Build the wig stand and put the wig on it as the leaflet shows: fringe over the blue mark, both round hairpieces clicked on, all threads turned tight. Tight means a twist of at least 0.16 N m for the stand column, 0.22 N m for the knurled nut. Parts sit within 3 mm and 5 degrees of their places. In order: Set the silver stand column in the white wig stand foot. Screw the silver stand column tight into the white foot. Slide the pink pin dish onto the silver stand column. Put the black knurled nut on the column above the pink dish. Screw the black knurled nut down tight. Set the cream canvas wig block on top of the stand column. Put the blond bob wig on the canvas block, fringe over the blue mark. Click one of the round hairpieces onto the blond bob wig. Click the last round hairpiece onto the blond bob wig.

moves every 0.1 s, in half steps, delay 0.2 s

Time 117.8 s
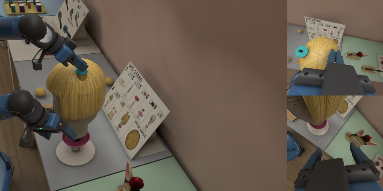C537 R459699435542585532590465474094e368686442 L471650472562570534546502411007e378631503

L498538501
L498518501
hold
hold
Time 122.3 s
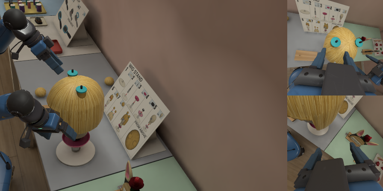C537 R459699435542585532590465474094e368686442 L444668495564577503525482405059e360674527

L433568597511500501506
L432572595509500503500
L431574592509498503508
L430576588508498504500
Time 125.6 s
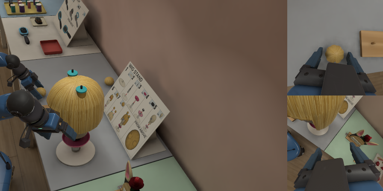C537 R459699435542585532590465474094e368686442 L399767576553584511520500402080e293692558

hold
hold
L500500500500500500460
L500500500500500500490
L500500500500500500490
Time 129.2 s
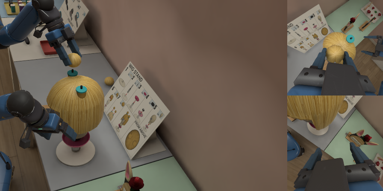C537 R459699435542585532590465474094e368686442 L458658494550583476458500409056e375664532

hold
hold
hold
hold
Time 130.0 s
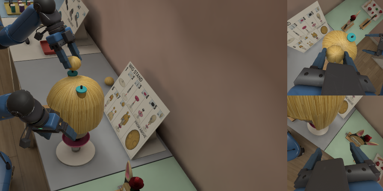C537 R459699435542585532590465474094e368686442 L458661494549584476457499410056e374664533

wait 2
L494502500
L492504501
L494504502
hold
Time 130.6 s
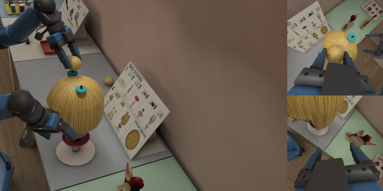C537 R459699435542585532590465474094e368686442 L458661494549584476457499410056e374665533

hold
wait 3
L498500501
L498504501
L500506500
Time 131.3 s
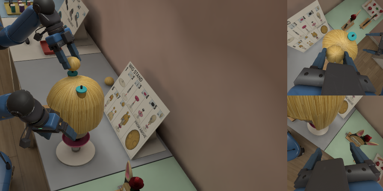C537 R459699435542585532590465474094e368686442 L457662494549584476457499410056e374665533

L500508500
L500508500
L500508500
L498508501
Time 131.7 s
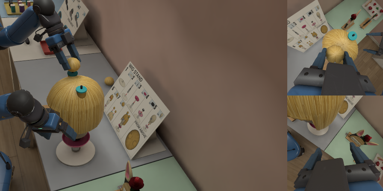C537 R459699435542585532590465474094e368686442 L457663494549584476457499410056e373666534

hold
hold
hold
L499506498
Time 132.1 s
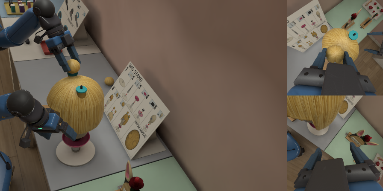C537 R459699435542585532590465474094e368686442 L457665494549584476457499410056e372667534

L499512498
L500514500
L500514500
L500518500
L502520499503502503500
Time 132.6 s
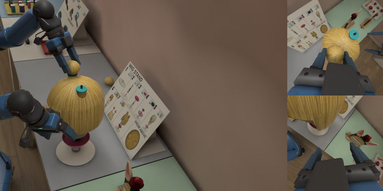C537 R459699435542585532590465474094e368686442 L457666494550583476457499410056e372668534

L502520499
hold
L504520499501500504500
hold
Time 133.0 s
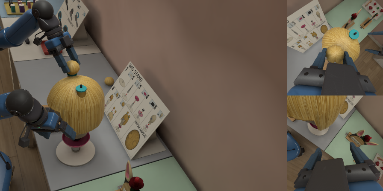C537 R458699435542585532590465474094e368686442 L456666495550583476457500410056e371668534

hold
L503524497
L503526497
L503526497
hold
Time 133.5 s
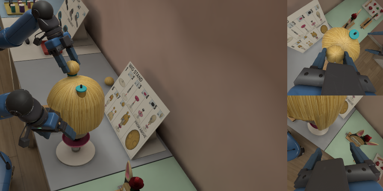C537 R458699435542585532590465474094e368686442 L456666494551583476457500410056e371668534

hold
L506516498
L506510498502500506520
L505508496
hold
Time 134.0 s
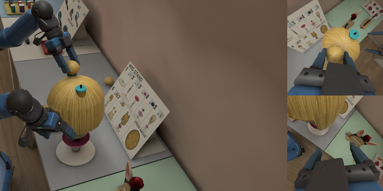C537 R458698435542585532590465474094e368686442 L456666495551583475457500410056e371668534

L500508500
L500508500
hold
hold
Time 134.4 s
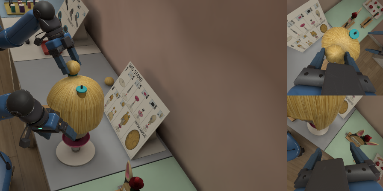C537 R459699435542585532590465474094e368686442 L457667494549584476457499410071e371668534

hold
hold
hold
L489482506500500500504
L476462512499500498500
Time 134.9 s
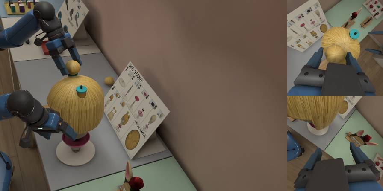C537 R459699435542585532590465474094e368686442 L457667494549584476457499410076e371668534

L469448516497498490500
L466448524494492483500
L467468540491486480500
L471500560489484480500
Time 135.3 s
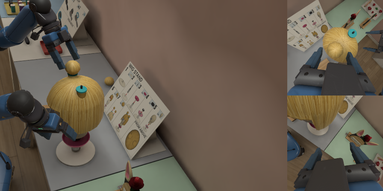C537 R459699435542585532590465474094e368686442 L453660496552582476457500410080e371668534

L478536581493482490500
L478562595499480503500
L479574599501480510500
L482580600502480514500
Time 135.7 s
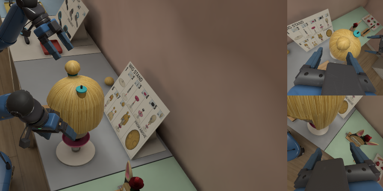C537 R459699435542585532590465474094e368686442 L447659509564573477468498405080e361678542

L484580600506480517500
L484580600506480517500
L484580602505478515500
L486580601504478513500
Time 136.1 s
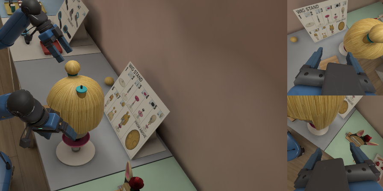C537 R459699435542585532590465474094e368686442 L443674529561578487481498402080e352685552

L486578601506478511500
L486578601505476509500
L488578600504476507500
L488578600504478505500
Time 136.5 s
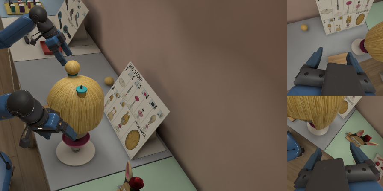C537 R459699435542585532590465474094e368686442 L440694554552585500500500400080e344689559

L490576600503478503500
L490576600503478501500
L490578600502478499500
L490578600501478497500
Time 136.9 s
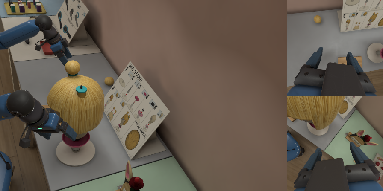C537 R459699435542585532590465474094e368686442 L438712576547588511517503401080e337691563

L492576599501478497500
L491576597501478496500
L493576597502478493500
L493576597502478493500
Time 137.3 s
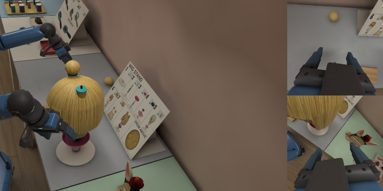C537 R459699435542585532590465474094e368686442 L436729598545587519533503406080e334692566

L492572593502480493500
L493564584500482494500
L496548564501486496500
L500530544501490496500
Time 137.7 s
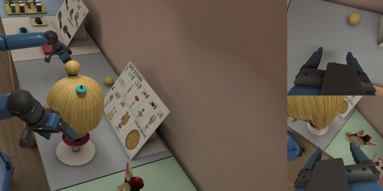C537 R459699435542585532590465474094e368686442 L434747620545585526548502412080e335691571

L500514521
hold
hold
hold
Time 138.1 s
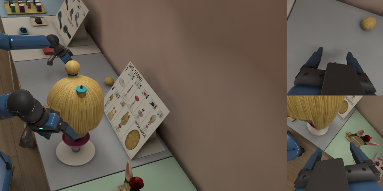C537 R459699435542585532590465474094e368686442 L434755630545584530555500416080e338689575

L500500500
B502502497
B508508488
B515517476
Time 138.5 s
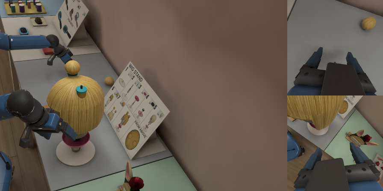C537 R459699435542585532590465474094e368686442 L434754630545584530555500416080e338689575

B522524466
B528530458
B531532454
B531532454
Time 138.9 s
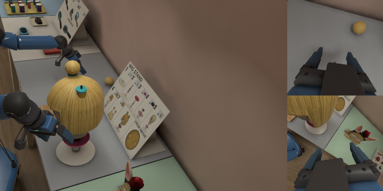C537 R458699431545585529588465467094e369686445 L449754628548584526547500412080e348689580

B528529458
B522524465
B515516475
B508508487
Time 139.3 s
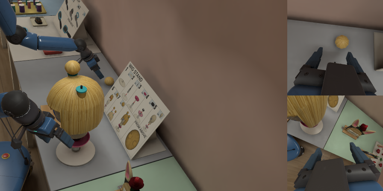C537 R459699428548585522583465455094e371686453 L476755623551584519535500406080e369689589

hold
hold
hold
hold
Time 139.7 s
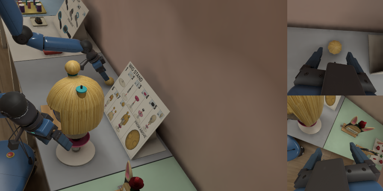C537 R458699426548585521581465453094e372686455 L482755621551584517532500405080e376689591

hold
hold
hold
hold
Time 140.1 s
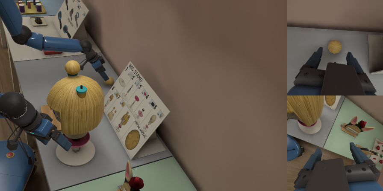C537 R458699426549585521581465453094e372686455 L482755621551584517532500405080e376689591

hold
L507514502
L516534505
L526546508500498500500
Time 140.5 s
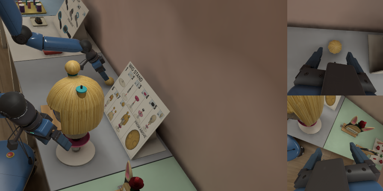C537 R458699426549585521581465453094e372686455 L482755621552584518532500405080e376689591

L528548510
L523538507
L514524506
L505510503
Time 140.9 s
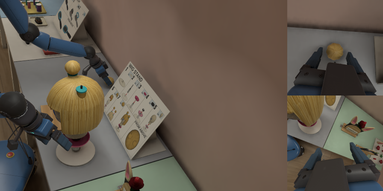C537 R458699426549585521581465453094e372686455 L487764622551584518533500406080e384686593

L500502500
hold
hold
L500500500500500500460
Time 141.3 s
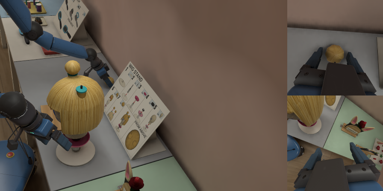C537 R458699426549585521581465453094e372686455 L489767623551584518533500406080e389684594

L500500500500500500460
L500500500500500500460
hold
hold
L498498501500500500460
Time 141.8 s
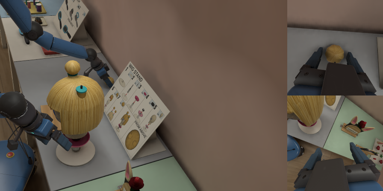C537 R458699426549585521581465453094e372686455 L489767623551584518533500406079e389684594

L498500501500500500490
L500500500500500500490
L500500500500500500490
hold
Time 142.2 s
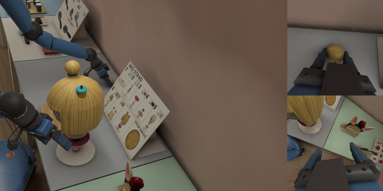C537 R458699426549585521581465453094e372686455 L489767623552584518533500406056e388684594

L500496500
L500480500
L499458498498502501500
L500426485499510503500
L500400468497520505500
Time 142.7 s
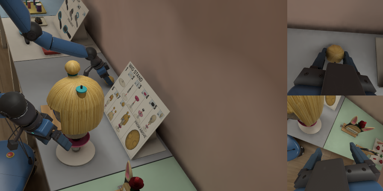C537 R458699426549585521581465453094e372686455 L489764623551584518533500405056e387684594

L501390443496524508500
L501394424496522506500
L502402409497520503500
L504408400497518503500
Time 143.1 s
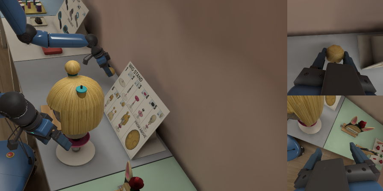C537 R458699426549585521581465453094e372686455 L489743614550586509519499402056e382687592

L504414394497516503500
L502416390496516501500
L500420391496516501500
L500422391496514501500
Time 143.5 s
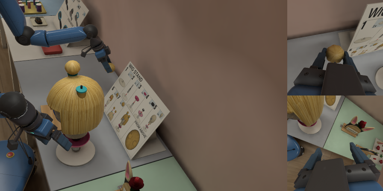C537 R458699426549585521581465453094e372686455 L489723592549587501506497400056e381688587

L501422386494514502500
L501422384494516500500
L499424385496516499500
L497426385496514499500
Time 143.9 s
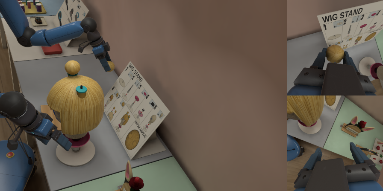C537 R458699426549585521581465453094e372686455 L488706568548587493496494400056e386686581

L494424384495514497500
L494426384495516497500
L492428383495518497500
L488430384495518497500
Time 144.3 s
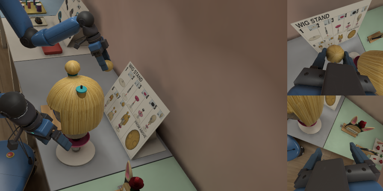C537 R458699426549585521581465453094e372686455 L487691546548586486486492401056e392682572

L485432383495518497500
L483434383496518495500
L479436383498518494500
L475438382498520494500
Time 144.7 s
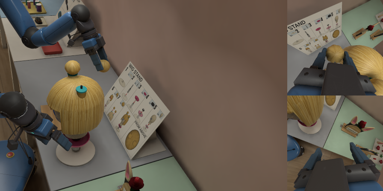C537 R458699426549585521581465453094e372686455 L484674517547585476471489405056e399675560

L470442381498522494500
L466446383500526494500
L465454385504532492500
L466466393508538493500
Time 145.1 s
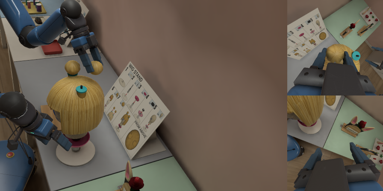C537 R458699426549585521581465453094e372686455 L478661490547582468456490411056e402666546

L473488423509540495500
L481508456510538497500
L490522482506526500500
L496528495504514501500
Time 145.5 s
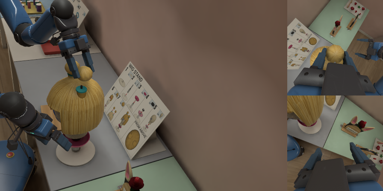C537 R458699426549585521581465453094e372686455 L471656470540583461432498426055e402658535

L498520501502506499500
hold
L500498500
hold
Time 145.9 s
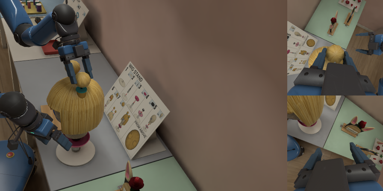C537 R458699426549585521581465453094e372686455 L470661469536584459425500433055e401659536

hold
L497502505
L496504508
L498504507
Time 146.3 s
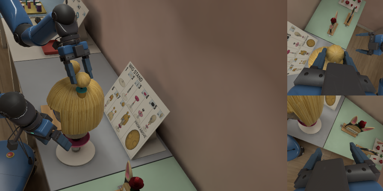C537 R458699426549585521581465453094e372686455 L470661469536584459425500433055e401659536

hold
L498500501
hold
hold
hold
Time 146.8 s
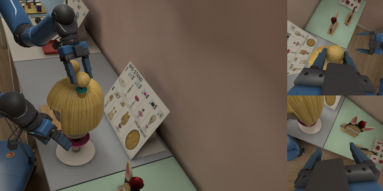C537 R458699426549585521581465453094e372686455 L470661470536584459425500433055e401660536

L498502501
L498504501
L498506501
L500508500
L500508500
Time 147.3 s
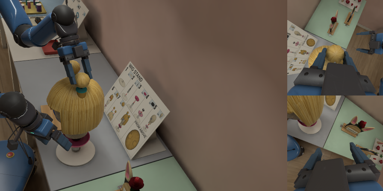C537 R458699426549585521581465453094e372686455 L469662470536584459425500433055e400660536

L500508500
L500510500
hold
hold
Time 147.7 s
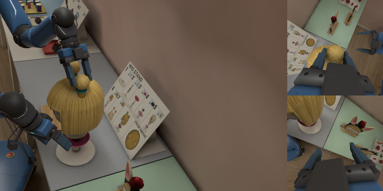C537 R458699426549585521581465453094e372686455 L470664470536584459425500433055e400661537

hold
L498504501
L498510501
L500514500
L498514501
